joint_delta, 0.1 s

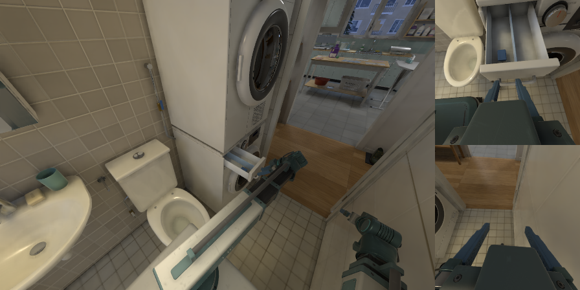R joints 4 9 4 0 -45 0, 631 -209 836, 70 -4 -71, -7 -100 0, 80. L joints -8 81 99 -36 -95 97, 625 227 814, 0 60 -80, 100 0 0, 35. Torso joints 516. Camera 27 56 1478, 59 51 -63, 65 -76 0

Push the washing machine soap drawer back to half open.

L502500500499501498500
